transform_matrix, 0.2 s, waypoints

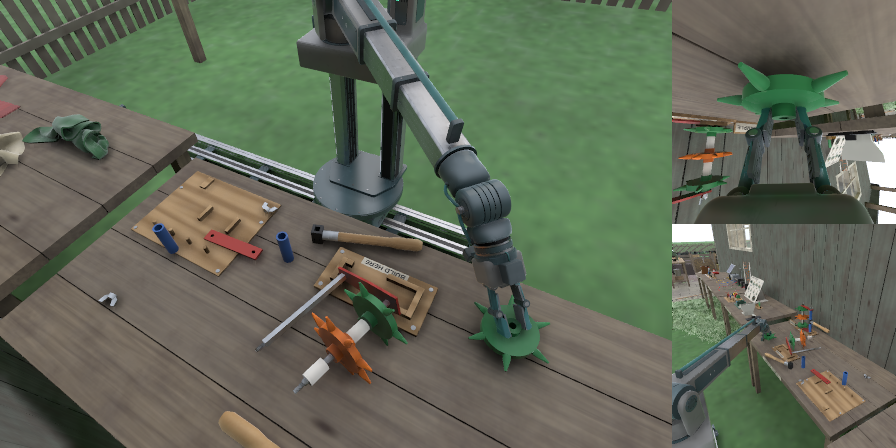R 738 734 821, 44 53 -72, -77 64 1, 29. Base. Camera 1124 645 1465, -53 -38 -76, -51 86 -7
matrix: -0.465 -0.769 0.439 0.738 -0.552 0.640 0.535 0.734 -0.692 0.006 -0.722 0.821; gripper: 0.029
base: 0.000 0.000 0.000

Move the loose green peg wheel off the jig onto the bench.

matrix: -0.465 -0.768 0.439 0.738 -0.552 0.640 0.535 0.734 -0.692 0.006 -0.722 0.819; gripper: 0.000
base: 0.000 -0.001 0.000
